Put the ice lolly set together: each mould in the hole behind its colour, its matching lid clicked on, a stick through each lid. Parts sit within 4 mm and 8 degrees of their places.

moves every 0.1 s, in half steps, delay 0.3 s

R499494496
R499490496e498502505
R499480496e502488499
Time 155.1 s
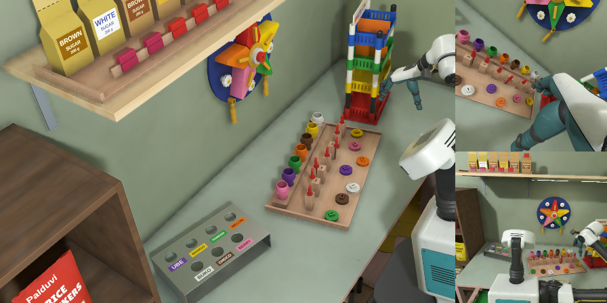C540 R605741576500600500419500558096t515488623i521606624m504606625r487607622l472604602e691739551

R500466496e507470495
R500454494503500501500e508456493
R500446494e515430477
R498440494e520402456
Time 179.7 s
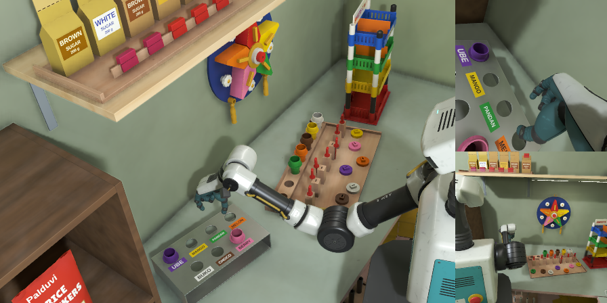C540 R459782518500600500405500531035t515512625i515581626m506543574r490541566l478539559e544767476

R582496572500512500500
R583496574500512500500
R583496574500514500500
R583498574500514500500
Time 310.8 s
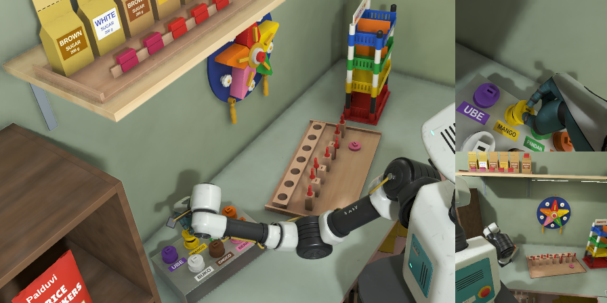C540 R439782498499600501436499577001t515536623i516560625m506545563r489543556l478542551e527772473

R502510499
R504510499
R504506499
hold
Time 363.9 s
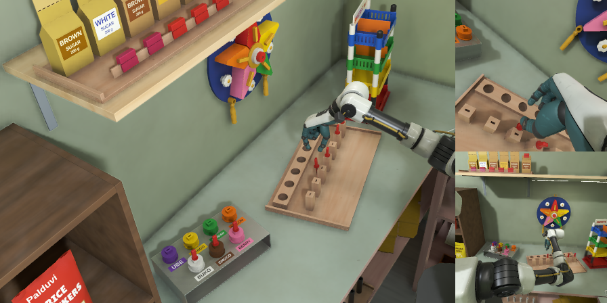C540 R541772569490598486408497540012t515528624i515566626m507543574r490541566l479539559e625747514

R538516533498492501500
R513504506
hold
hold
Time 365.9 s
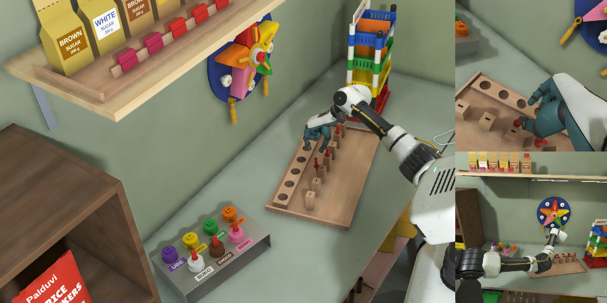C540 R540777571488598483409496541012t515528624i515566626m507543574r490541566l479539559e602739499

hold
hold
hold
hold
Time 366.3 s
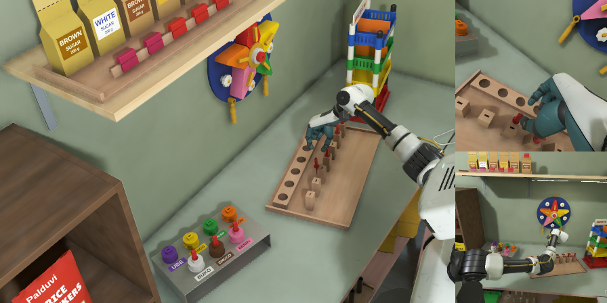C540 R542777572488598483409496541012t515528624i515566626m507543574r490541566l479539559e603739499

hold
hold
R501540497t500505500i501494500
R503580501500498500500
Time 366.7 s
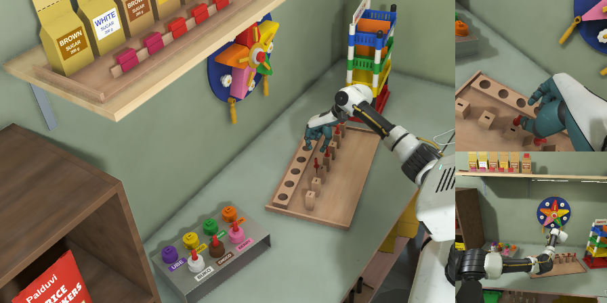C540 R541777571488598483409496541012t515528624i515566626m507543574r490541566l479539559e603739499

R500576500t500505500i501494500
R499540498t500504500i500494500
R500514496t500504500i500494500
Rt500504500i501494500
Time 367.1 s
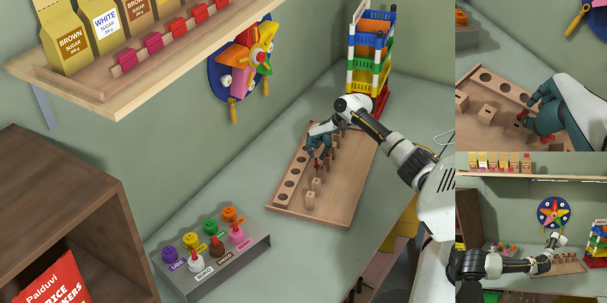C540 R542788572488598482408496540006t515532624i516561626m507543574r490541566l479539559e600742498

Rt500505500i501493499
Rt500502499i501496498
Rt501507498i501492497m500500499r500500498l500500499
Rt501512495i502488495m500500497r500500497l500500497
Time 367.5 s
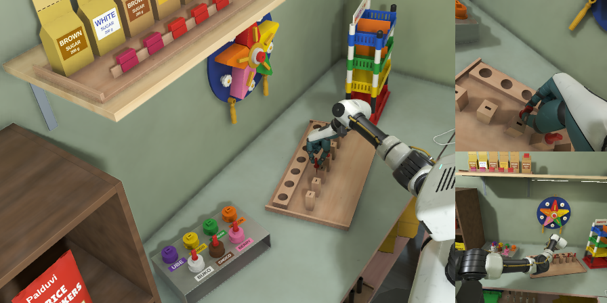C540 R541792572488598482408496540000t515535625i516556626m507543574r490541566l479539559e597743498

Rt502514495i502487495
R502490495m500500497r500500497l501500497
R502460495m500500497r500500497
R502426495m500500497l501501498
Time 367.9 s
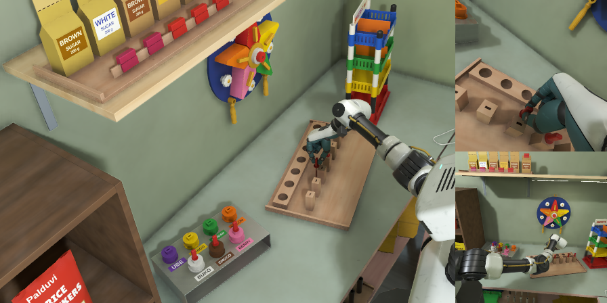C540 R541792572488598482408496540000t515536624i516554625m507544572r490541564l479539557e597743497

R502400495m500500497r500500497l500500498
R497394491
R465418470500504500500m500500497r500501497l500500498
R433452446501510502500
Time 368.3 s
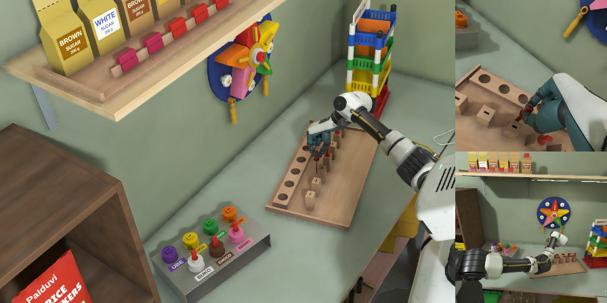C540 R541782572488598483408496540000t515536624i516554625m507544568r490540561l479540555e599741498

R415476431501512502500m500500497r500501498l500501498
R414482429501510502500
R412486430501510502500
R411488433501510502500m500501499r499501499l500501499
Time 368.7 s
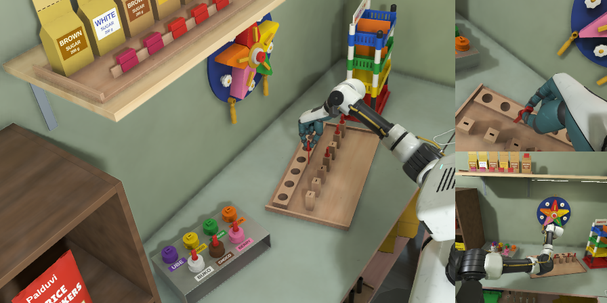C540 R532768565487598484410496544000t515536624i516554625m507544565r490541558l479540552e603739499

R410488431501512502500
R412488430501512502500
R413488432501510502500
R411490433501510502500
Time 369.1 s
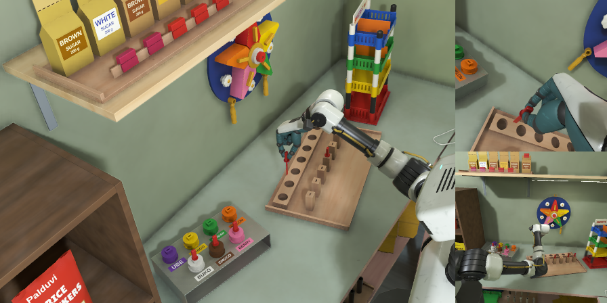C540 R513765551485598485414494551000t515536624i516554625m507544563r490542557l478541551e597748495

R413492432503510501500
R412490430503510501500
R412490430503510501500
R413492432501512502500
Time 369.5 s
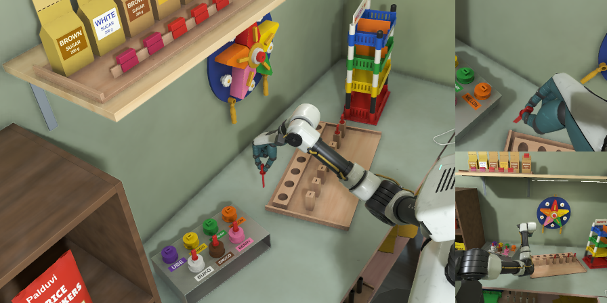C540 R494764537482598487419493558000t515536624i516554625m507545563r490542556l478541551e578758487

R413494432501512502500
R413494432503510501500
R413494432503510501500
R413494432503512501500
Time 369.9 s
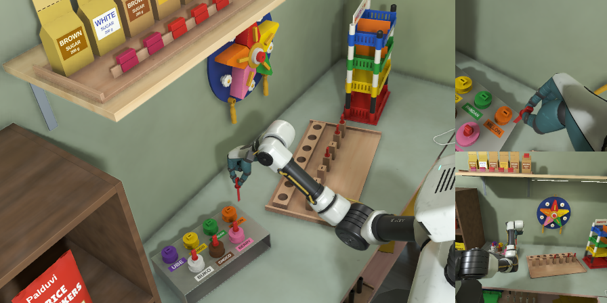C540 R475762523480597489424492564000t515536624i516554625m507545563r490542556l478541551e556763472

R413496432503512501500
R413496432503512503500
R413498432503510503500
R413500432501510502500
